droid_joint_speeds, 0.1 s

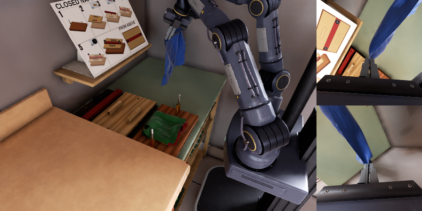R joints -43 32 -78 66 20 72 -91, 559 -344 325, 40 -8 -91, 81 -44 40, 2. L joints -45 53 2 35 -32 88 -21, 563 -116 325, 41 0 -91, -81 -45 -36, 2. Torso joints 437. Base. Camera 161 797 680, 35 -71 -61, -89 -45 1

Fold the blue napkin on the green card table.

[-0.04, -0.02, 0.00, 0.18, -0.01, -0.14, -0.02, 1.00, 0.03, -0.05, 0.01, 0.22, 0.02, -0.11, 0.07, 0.96, -0.001, 0.000, 0.000, 0.00]
